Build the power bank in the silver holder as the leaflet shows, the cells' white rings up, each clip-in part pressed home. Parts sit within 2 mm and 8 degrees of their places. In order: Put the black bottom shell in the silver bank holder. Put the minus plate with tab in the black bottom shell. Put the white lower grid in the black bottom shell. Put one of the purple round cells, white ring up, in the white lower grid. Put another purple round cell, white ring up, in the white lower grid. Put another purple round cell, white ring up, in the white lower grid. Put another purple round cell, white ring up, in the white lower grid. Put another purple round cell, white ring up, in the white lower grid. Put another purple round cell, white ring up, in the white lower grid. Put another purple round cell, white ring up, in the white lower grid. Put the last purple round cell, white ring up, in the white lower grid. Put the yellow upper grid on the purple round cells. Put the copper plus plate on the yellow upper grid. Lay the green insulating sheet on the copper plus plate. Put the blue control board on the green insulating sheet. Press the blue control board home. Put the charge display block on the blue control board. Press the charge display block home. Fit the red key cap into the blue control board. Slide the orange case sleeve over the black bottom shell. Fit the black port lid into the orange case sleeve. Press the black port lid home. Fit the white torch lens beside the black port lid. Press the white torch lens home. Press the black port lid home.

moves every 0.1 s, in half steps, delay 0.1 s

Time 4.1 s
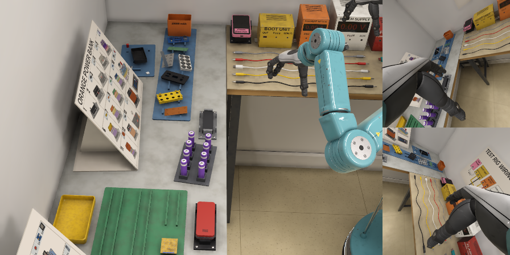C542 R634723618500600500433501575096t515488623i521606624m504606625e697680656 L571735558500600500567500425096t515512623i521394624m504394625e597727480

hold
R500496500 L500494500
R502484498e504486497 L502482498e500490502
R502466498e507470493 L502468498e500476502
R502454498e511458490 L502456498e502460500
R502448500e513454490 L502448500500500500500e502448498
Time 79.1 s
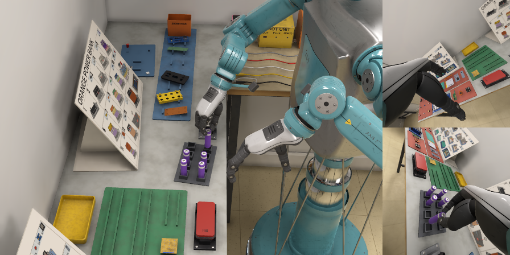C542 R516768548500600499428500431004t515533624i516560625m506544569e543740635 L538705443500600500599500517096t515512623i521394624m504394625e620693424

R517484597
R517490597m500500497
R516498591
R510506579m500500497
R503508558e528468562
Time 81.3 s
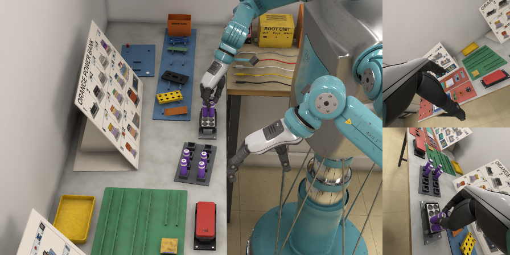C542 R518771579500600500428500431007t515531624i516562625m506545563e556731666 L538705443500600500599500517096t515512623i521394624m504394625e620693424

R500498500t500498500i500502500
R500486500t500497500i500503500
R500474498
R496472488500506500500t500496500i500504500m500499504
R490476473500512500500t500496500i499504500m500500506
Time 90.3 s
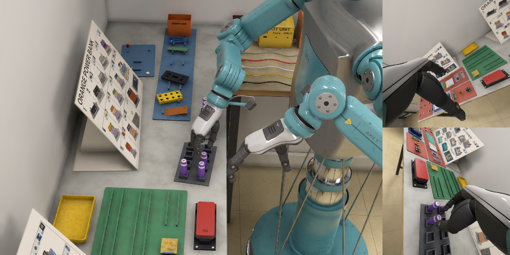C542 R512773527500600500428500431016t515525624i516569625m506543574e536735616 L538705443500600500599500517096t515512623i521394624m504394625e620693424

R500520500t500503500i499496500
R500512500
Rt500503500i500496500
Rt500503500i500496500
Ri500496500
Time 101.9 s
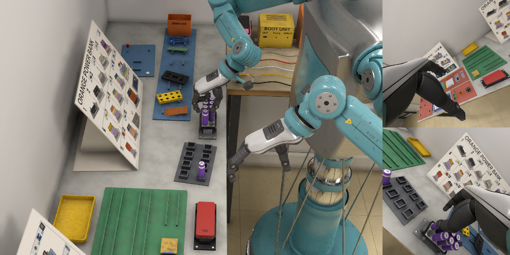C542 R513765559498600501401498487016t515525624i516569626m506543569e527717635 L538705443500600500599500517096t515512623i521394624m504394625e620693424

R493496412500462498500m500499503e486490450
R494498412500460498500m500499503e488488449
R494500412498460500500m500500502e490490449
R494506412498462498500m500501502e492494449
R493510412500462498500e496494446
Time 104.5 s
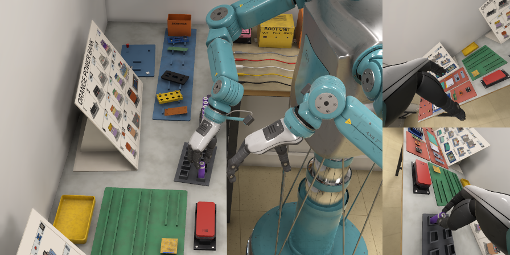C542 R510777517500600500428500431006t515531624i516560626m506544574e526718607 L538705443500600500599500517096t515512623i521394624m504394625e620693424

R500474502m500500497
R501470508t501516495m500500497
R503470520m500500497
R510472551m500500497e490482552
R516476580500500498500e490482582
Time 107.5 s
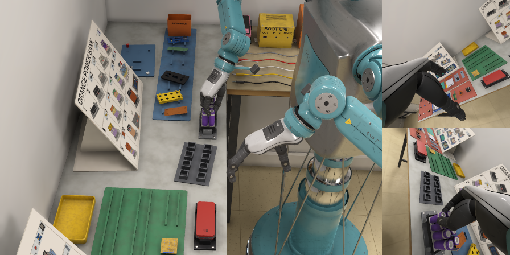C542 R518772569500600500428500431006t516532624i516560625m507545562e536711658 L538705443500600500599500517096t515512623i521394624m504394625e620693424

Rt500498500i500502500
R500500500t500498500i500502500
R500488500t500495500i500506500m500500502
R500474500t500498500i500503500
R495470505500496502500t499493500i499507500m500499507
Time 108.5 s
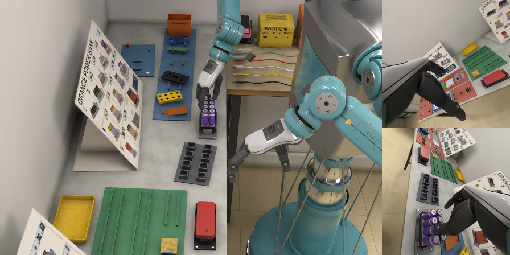C542 R513765575500600501440501420035t515512624i515581626m507543573e539702666 L538705443500600500599500517096t515512623i521394624m504394625e620693424

R466504544500464500500i500501500
R464510544500464500500e509470517
R465518546500462500500
R463524546500462500500
R465526546500464500500
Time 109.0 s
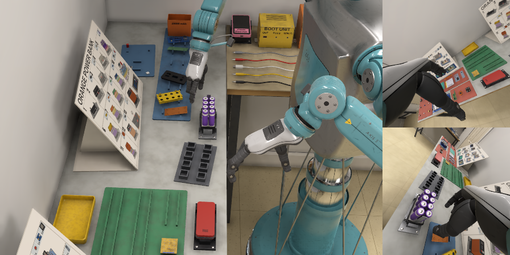C542 R504768587499600501470500405037t515511624i515582626m506543574e541696670 L538705443500600500599500517096t515512623i521394624m504394625e620693424

R466528544500464500500
R466528544500462500500
R466528544500462500500
R464526544500462500500
R464526542500462500500
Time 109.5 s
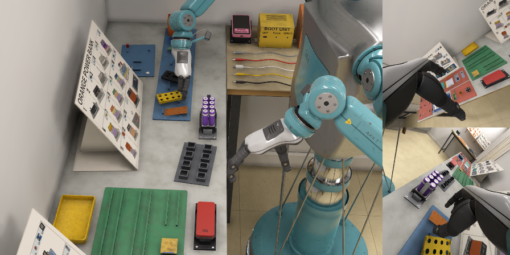C542 R494775599499600500503500400037t515511624i515582626m506543574e539702667 L538705443500600500599500517096t515512623i521394624m504394625e620693424

R468526539500464502500
R471526537500468502500
R478520530500476502500
R485512519500486500500
R491506509
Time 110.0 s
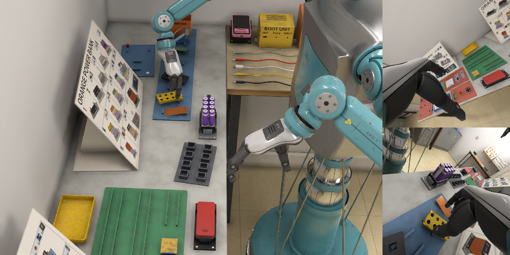C542 R487781608498600499530499405037t515511624i515582626m506543574e535707660 L538705443500600500599500517096t515512623i521394624m504394625e620693424

R498502502502498500500
hold
hold
R498518500
R498534500
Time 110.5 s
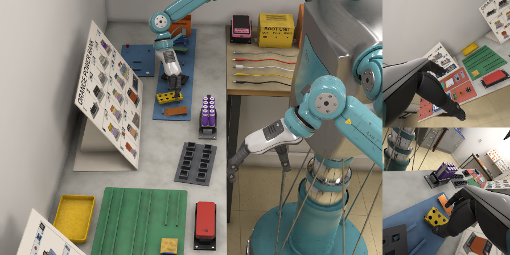C542 R486782609499600499532500405037t515511624i515582626m506543574e534708659 L538705443500600500599500517096t515512623i521394624m504394625e620693424

R500536500500500498500
R500526500t500503500i500498500
R500516500t500505500i500496500
R500508500i500496500
Rt500504500i500495500e498492498
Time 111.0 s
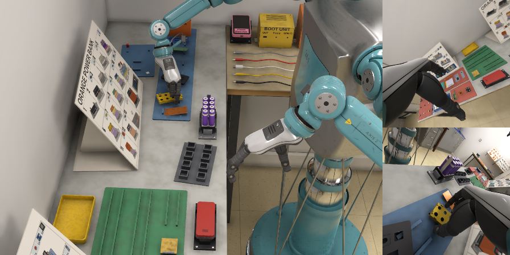C542 R486789609500600499531499405033t515514624i515580626m506543574e534711656 L538705443500600500599500517096t515512623i521394624m504394625e620693424

Rt500504500i500495500
Rt500504500i500494500
Rt500504500i500494500
Rt500504500i500494500
Rt499500500i500498500
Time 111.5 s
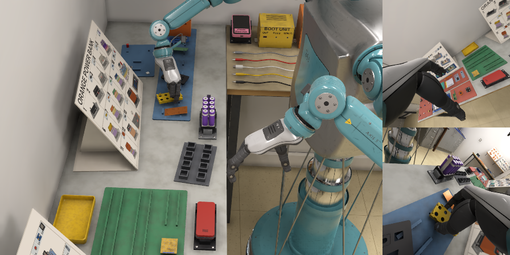C542 R486789609499600499532499405025t515518625i515573626m507543574e534710656 L538705443500600500599500517096t515512623i521394624m504394625e620693424

Rt500506499i501493499m500500499
R500498500t501512498i502488497m500500497
R500486500t502517497i502484496
R502476498502504500500m500500497
R507472491502512500500t501518496i501484496m500500497
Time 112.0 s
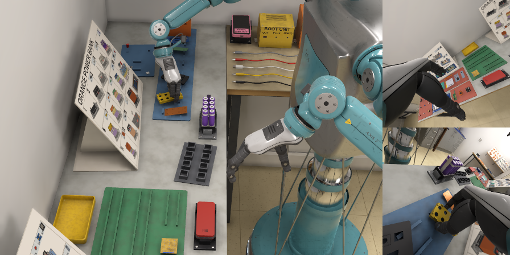C542 R486787609500600499531499405023t515519624i516571625m507543572e534709657 L538705443500600500599500517096t515512623i521394624m504394625e620693424

R512476486500522500500m500500497
R515478481500530500500i502484496m500500497
R517478477500534500500
R518476475500538500500t501516497m500500497
R520478475498538500500
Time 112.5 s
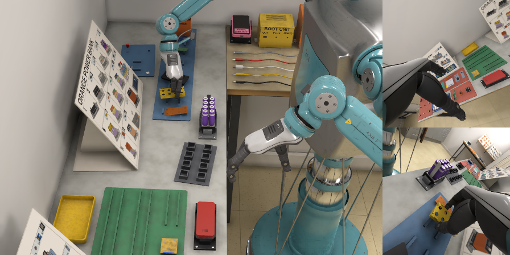C542 R490781604500600501507501400022t515520624i515571625m507543568e539704666 L538705443500600500599500517096t515512623i521394624m504394625e620693424

R520478475498538500500
R521478477500538500500m500500497e511470521
R521478477500538500500
R518478475500538500500
R520478475500538498500m500501499
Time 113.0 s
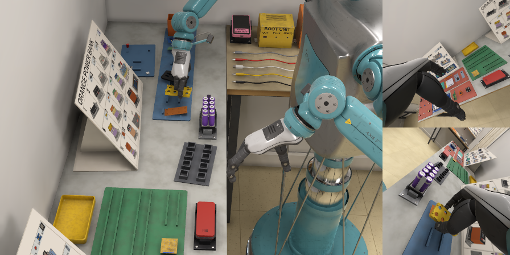C542 R495775598499600501473501404022t515520624i515571625m507544564e542697671 L538705443500600500599500517096t515512623i521394624m504394625e620693424

R520476475498536498500
R520478475498538500500
R518478475500538500500
R518478475500538500500
R518478475500538500500
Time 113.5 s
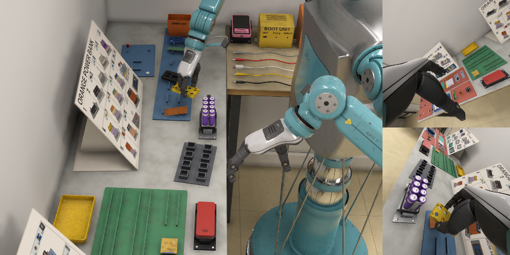C542 R500769591500600500442500418023t515520624i515571625m507544563e543696672 L538705443500600500599500517096t515512623i521394624m504394625e620693424

R518482475500538500500e490510489
R518486475500538500500e483508482
R518490475500538500500
R518492475498538500500
R518496475498538500500
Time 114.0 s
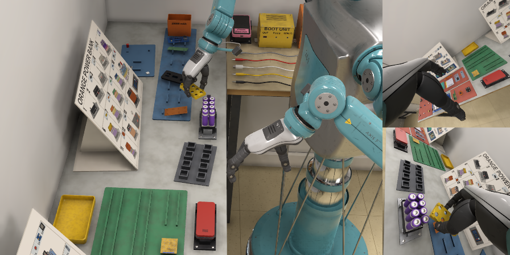C542 R506765584500600501418500443023t515520624i515571625m507544563e539700668 L538705443500600500599500517096t515512623i521394624m504394625e620693424

R520500475500538500500
R520502475500538500500
R518502475500538500500
R518502475500538500500
R520502475500536500500e473522441
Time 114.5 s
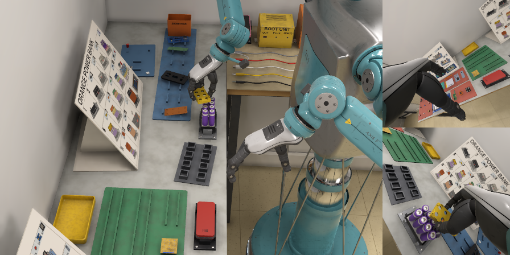C542 R511765578500600500403500475023t515520624i515571625m507544563e532707656 L538705443500600500599500517096t515512623i521394624m504394625e620693424

R519500477500534500500e475518443
R515502479500530500500
R510506486500522500500
R507508491502512500500
hold
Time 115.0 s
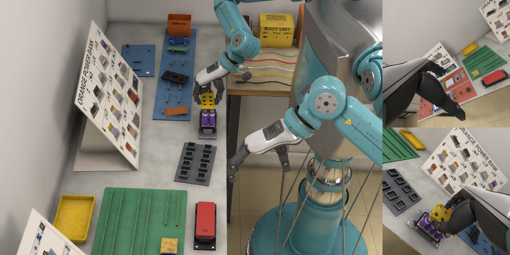C542 R515766573500600499400500501023t515520624i515571625m507544563e528712645 L538705443500600500599500517096t515512623i521394624m504394625e620693424

hold
R500502502500500500500
hold
hold
R500504502504500499500t502517496m500501500
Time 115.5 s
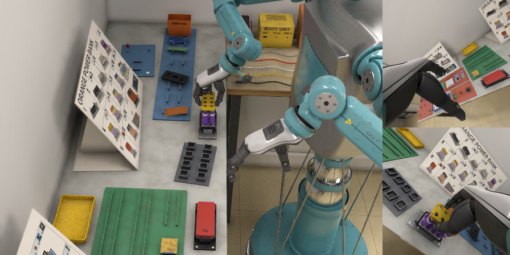C542 R515766572500600500400500502023t515520624i515571625m507544563e528712644 L538705443500600500599500517096t515512623i521394624m504394625e620693424

R501510504508500499500
R503516504
R502518502
R500518502
R500516500
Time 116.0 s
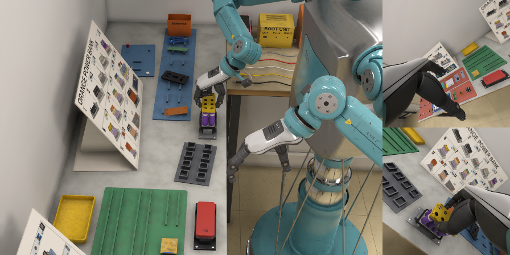C542 R515770573501600503400501502023t516520624i515571625m507545563e528714643 L538705443500600500599500517096t515512623i521394624m504394625e620693424

R500510500
hold
hold
R500502500t501512498i501488498
Rt500504499i500496499
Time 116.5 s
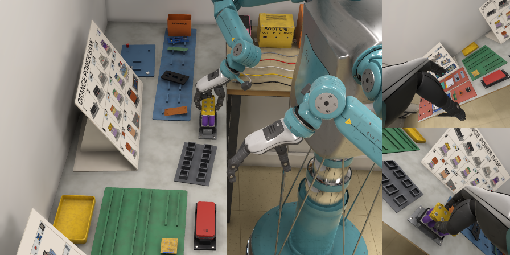C542 R515771573501600503400501502023t516520624i515571625m507545563e529714643 L538705443500600500599500517096t515512623i521394624m504394625e620693424

Rt500499500i500501500
R500502500502502498500t500499500
Rt500498500i500502500
R500500500500500500500t500498500i500502500
R500488500t500495500i500507500m500499502
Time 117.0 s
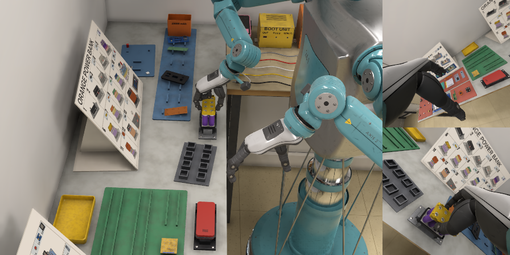C542 R515772573502600504400502503027t515517624i515573625m507545563e529714643 L538705443500600500599500517096t515512623i521394624m504394625e620693424

R500474500t500493500i500508500m500499505
R500464500t500496500m500500506e492478501
R500464500m500500506
R500476500m500500506
hold
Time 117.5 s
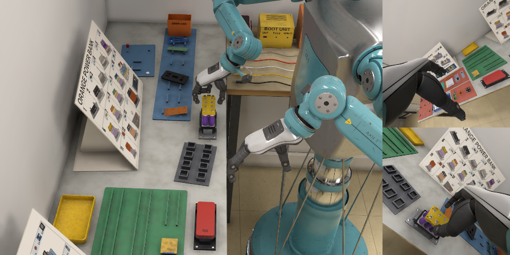C542 R515764573501600504400501502036t515512624i515581625m507544571e527710643 L538705443500600500599500517096t515512623i521394624m504394625e620693424

Rm500499504
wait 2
Rt500498501i500504501
Rt500490501i500512501
Rt500482500i500519499
Rt500479498i501519497
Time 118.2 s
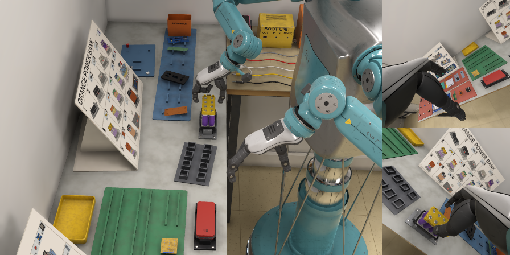C542 R515764573501600504400501502045t515506625i515589627m507543574e527710643 L538705443500600500599500517096t515512623i521394624m504394625e620693424

hold
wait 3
Rt500499500
hold
hold
hold
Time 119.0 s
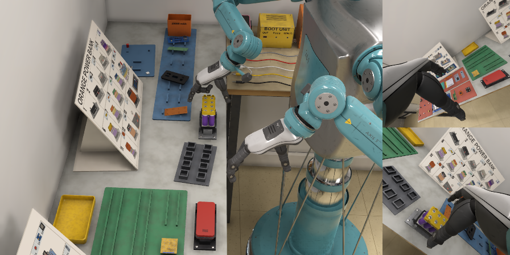C542 R515764573501600504400501502072t515488623i516605623m507543574e527710643 L538705443500600500599500517096t515512623i521394624m504394625e620693424

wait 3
R496500503500506500500t500503501i499490502
R491502505502514500500t500509502i499484501
R487504508502524500500t500511501i500483495
R483504511502532502500t500511500i500486489
R482504513504536501500t500509498i501488483e491496479
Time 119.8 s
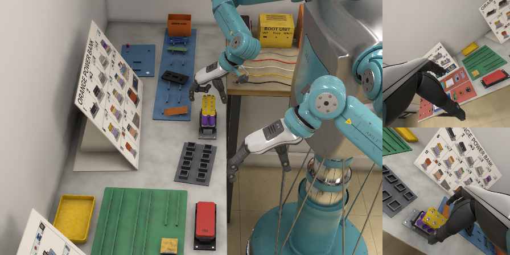C542 R513765575502600504401501515053t515497625i515587622m507543574e527712641 L538705443500600500599500517096t515512623i521394624m504394625e620693424

R482506513504536499500t500509493i500496492e488486474
R482506513504536499500t500512486i501497493e486480476
R482506513504536499500t500512484e488482476
R480504513504538499500t501513496i501492496m500500499e488480476
R480504513504536497500t499497503i500499499m499500500e490484477
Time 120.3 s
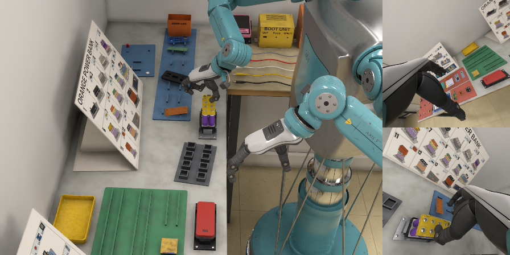C542 R508766578504600507412501547031t516515610i516578608m507543574e524708634 L538705443500600500599500517096t515512623i521394624m504394625e620693424

R480504513504536499500t500500497e491482479
R482506513504536499500e490482477
R482504513504536497500e491480479
R480504513504536497500e493482481
R480504513502538498500e493482481
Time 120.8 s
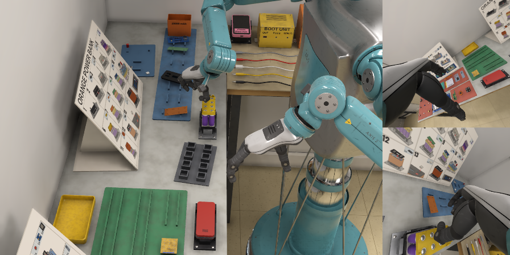C542 R504767582508599508430500571029t516516608i516577607m506543574e522704630 L538705443500600500599500517096t515512623i521394624m504394625e620693424

R480506513502536498500e493482481
R480510513504536497500e495486481
R480514513504536497500e497490480
R482522513502536498500e497494480
R482528515502536498500e496496476
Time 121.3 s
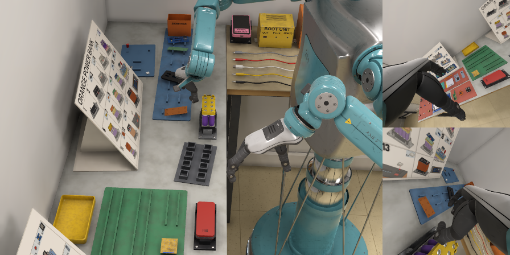C542 R499770585513599507458499591029t516516607i516577607m506543574e520700625 L538705443500600500599500517096t515512623i521394624m504394625e620693424

R482534515501536496500e498502476
R480534515502536498500e500508476
R480536513500536498500e503518477
R480536513500536498500e505526477
R482536513499534496500
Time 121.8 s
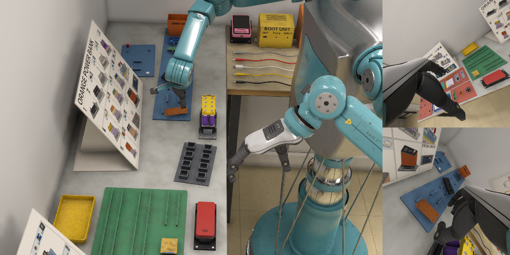C542 R494778589518598503491499600029t516516607i516577607m506543574e520702619 L538705443500600500599500517096t515512623i521394624m504394625e620693424

R484532513502532498500
R489524510502524498500
R493516507500514500500
R497508505500508500500
R498502500
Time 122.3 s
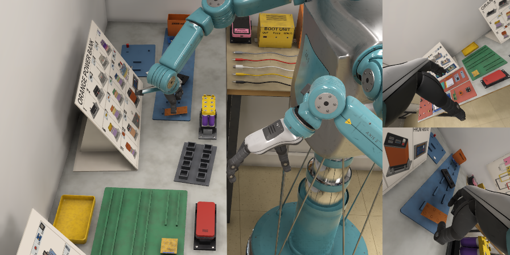C542 R490786592520598498517498599029t516516607i516577607m506543574e522708613 L538705443500600500599500517096t515512623i521394624m504394625e620693424

hold
hold
R500520500502498502500
R498538500
R500538500
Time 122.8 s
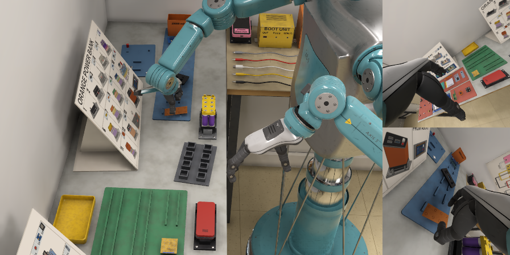C542 R490789591520598499517497599029t516516607i516577607m506543574e523711610 L538705443500600500599500517096t515512623i521394624m504394625e620693424

R500528500502500500500
R500516500
hold
hold
Rt500502499i500498500
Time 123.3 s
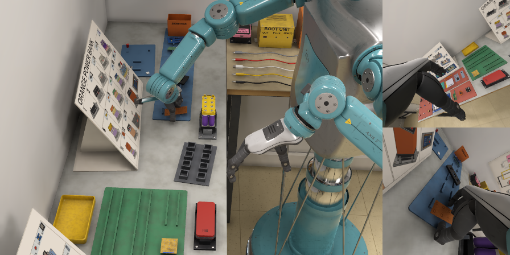C542 R490794591520598500517496598029t516516607i516577607m506543574e524714607 L538705443500600500599500517096t515512623i521394624m504394625e620693424

Rt500505499i500495500
hold
Rt501504500i501495500
Rt501503500i501496500
hold
Rt500502500
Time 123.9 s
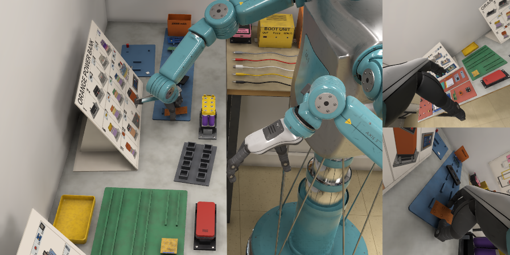C542 R490794591520598500517496598020t517522606i517570607m506543574e524714607 L538705443500600500599500517096t515512623i521394624m504394625e620693424

Rt500497500
Rt500499500i500497500m501500498
Rt500501499i500496499m501500497
R500498500t500504499i500496499
R500486500t500505499i500496499m500500497
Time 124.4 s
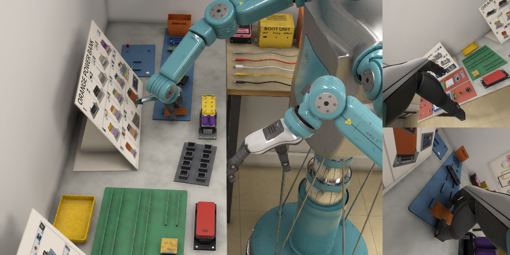C542 R490794591520598500517496598020t517521606i517568607m506543572e524714607 L538705443500600500599500517096t515512623i521394624m504394625e620693424

R500474500500498500500i501495499m500500497
R506464497500490502500m500500497
R513462494498480502500m500500497
R519458489498470502500i501494498m500500497e488458538
R521456489498464502500e486456528
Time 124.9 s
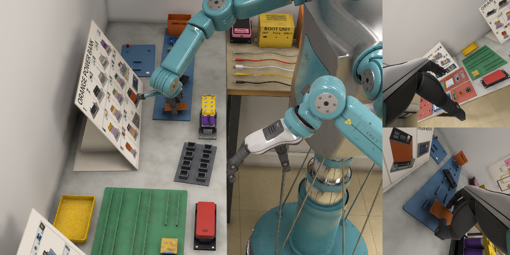C542 R492786591518598502507497600018t517523606i517569608m507544568e521706615 L538705443500600500599500517096t515512623i521394624m504394625e620693424

R523456488498462502500i501495498m500500497
R523458488498462502500
R522458486498462502500t499502499m500501498
R522458486498462500500t499501499
R523464488498462500500
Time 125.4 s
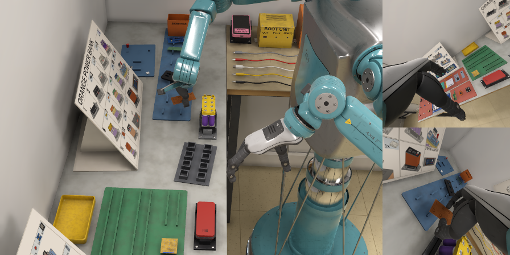C542 R497775588514599506475498597018t517523607i517569608m507544564e520698621 L538705443500600500599500517096t515512623i521394624m504394625e620693424

R523474488498462500500
R521484489498462502500m500500501
R521490489498462502500t499502499e500480510
R522496486496462501500e500482510
R522500486496462501500m500500499e500484512
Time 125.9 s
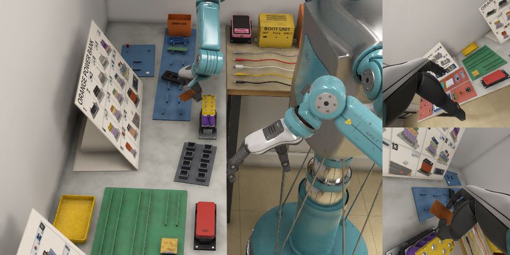C542 R503769584510599508440499580019t517523607i518569608m506544565e519691626 L538705443500600500599500517096t515512623i521394624m504394625e620693424

R523500488496462501500
R523500488496462501500
R523500488496462499500
R521500489498462498500t499501499i500496498m500500501
R521502489496462501500
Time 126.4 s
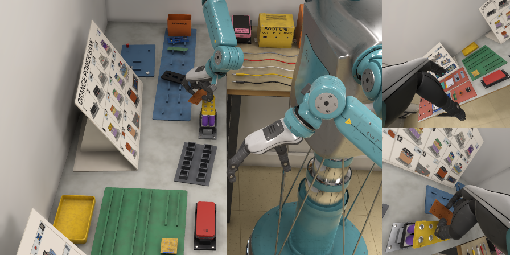C542 R508769581507599508418501557019t517523607i518569608m507544564e520689628 L538705443500600500599500517096t515512623i521394624m504394625e620693424

R523502488496462501500
R523500488496464499500i501495498m500500501e502488512
R519500491496466499500t499502499e504488510
R513500492498474500500
R509500495498482500500
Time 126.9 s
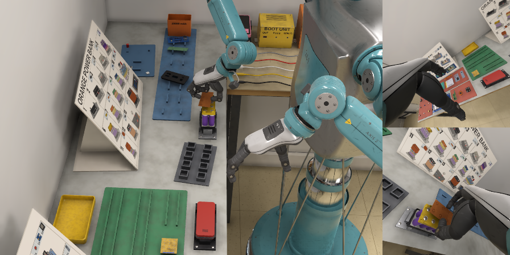C542 R514769578504600506403503523019t517523607i517569608m506544565e520686632 L538705443500600500599500517096t515512623i521394624m504394625e620693424

R506502497
hold
hold
hold
R500500498497496492500
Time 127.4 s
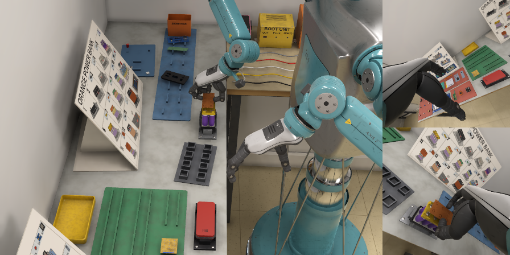C542 R515769578504600506402503518019t517523607i517569608m506544565e520687632 L538705443500600500599500517096t515512623i521394624m504394625e620693424

R501502496492492487500m500500499
R502504498490492485500
R504504497492494487500
R502506498
R500510498
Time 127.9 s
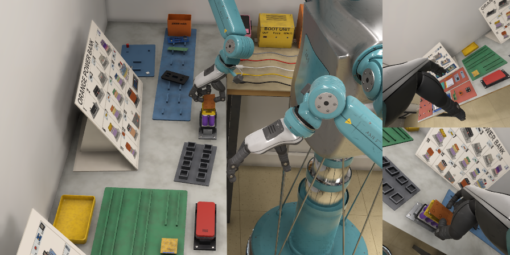C542 R516770577514599500402514512019t517523607i517569608m506544564e522686638 L538705443500600500599500517096t515512623i521394624m504394625e620693424

R500510502
R501504506m500500501
R501502504506500499500
R500504500514500498500
R496502499
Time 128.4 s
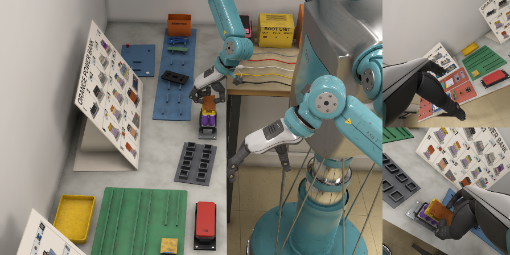C542 R516772577515599505402514513019t517523607i517569608m506544565e521687636 L538705443500600500599500517096t515512623i521394624m504394625e620693424

R494502499505500503500
R496502501502500514500e496500486
R502504500501500522500
R504502497500500516500
R502502498499500506500
